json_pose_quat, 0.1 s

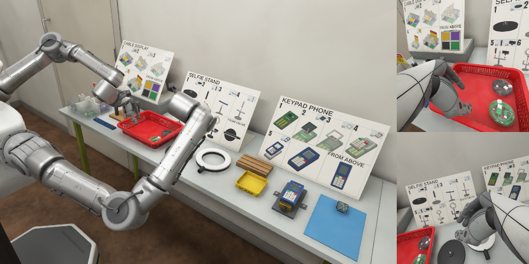R 533 -533 239, 31 64 -71, 90 -44 0, 16, tips 16 35 134, 26 67 135, 7 67 135, -11 43 71. L 551 -201 104, 24 -33 -91, -80 -60 1, 22, tips 14 -24 134, 16 -77 136, 7 -47 80, -11 -43 71. Base. Camera -169 -1055 705, 70 48 -52, 59 -80 5
{"right": {"position": [0.533, -0.533, 0.239], "rotation": [0.203, -0.783, -0.490, -0.325], "gripper": 0.016, "thumb": [0.016, 0.035, 0.134], "index": [0.026, 0.067, 0.135], "middle": [0.007, 0.067, 0.135], "ring": [-0.011, 0.043, 0.071]}, "left": {"position": [0.551, -0.201, 0.104], "rotation": [0.095, 0.875, -0.436, 0.185], "gripper": 0.022, "thumb": [0.014, -0.024, 0.134], "index": [0.016, -0.077, 0.136], "middle": [0.007, -0.047, 0.080], "ring": [-0.011, -0.043, 0.071]}, "base": [0.000, 0.000, 0.000]}

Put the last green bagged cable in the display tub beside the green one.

{"right": {"index": [0.026, 0.066, 0.135]}, "left": {"position": [0.558, -0.246, 0.093], "rotation": [0.104, 0.865, -0.446, 0.203], "thumb": [0.014, -0.025, 0.134]}}
